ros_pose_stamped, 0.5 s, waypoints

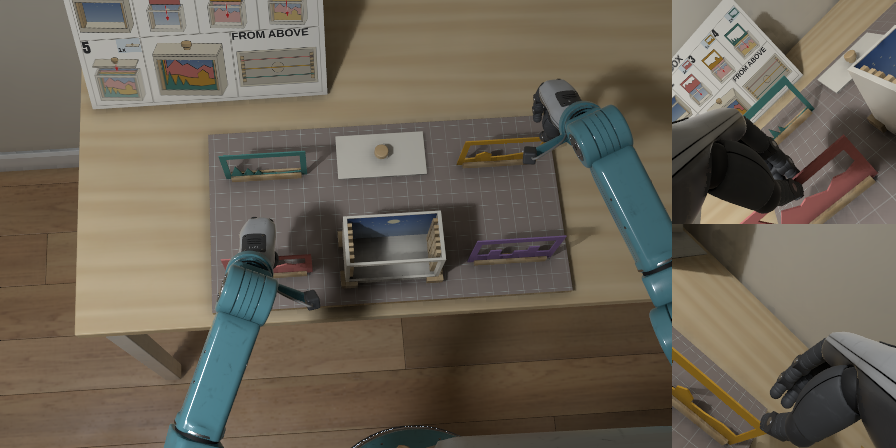R 622 -210 161, 0 0 -100, 100 -3 0, 16, tips 15 31 125, 21 62 125, 4 63 126. L 461 246 124, 0 0 -100, -100 3 0, 0, tips 15 -40 124, 21 -53 126, 4 -53 125. Base. Camera 93 176 1429, 30 -3 -95, -10 -99 0
right_pose: {position: {x: 0.6224, y: -0.2100, z: 0.1607}, orientation: {x: -0.716, y: -0.698, z: -0.001, w: 0.000}}
right_gripper: {position: 0.0163}
right_thumb: {thumb_x: 0.0152, thumb_y: 0.0313, thumb_z: 0.1246}
right_index: {index_x: 0.0211, index_y: 0.0623, index_z: 0.1254}
right_middle: {middle_x: 0.0042, middle_y: 0.0629, middle_z: 0.1255}
left_pose: {position: {x: 0.4610, y: 0.2455, z: 0.1242}, orientation: {x: -0.695, y: 0.719, z: -0.001, w: 0.001}}
left_gripper: {position: 0.0000}
left_thumb: {thumb_x: 0.0150, thumb_y: -0.0397, thumb_z: 0.1244}
left_index: {index_x: 0.0206, index_y: -0.0525, index_z: 0.1257}
left_middle: {middle_x: 0.0041, middle_y: -0.0534, middle_z: 0.1252}
base: {forward: 0.0000, left: 0.0000, turn_left: 0.000}

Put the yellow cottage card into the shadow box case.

right_gripper: {position: 0.0158}
right_index: {index_x: 0.0211, index_y: 0.0620, index_z: 0.1255}
left_pose: {position: {x: 0.4617, y: 0.2451, z: 0.1674}, orientation: {x: -0.695, y: 0.719, z: -0.001, w: 0.001}}
left_thumb: {thumb_x: 0.0154, thumb_y: -0.0458, thumb_z: 0.1221}
left_index: {index_x: 0.0203, index_y: -0.0479, index_z: 0.1244}
left_middle: {middle_x: 0.0042, middle_y: -0.0522, middle_z: 0.1248}
base: {forward: 0.0000, left: 0.0002, turn_left: 0.000}
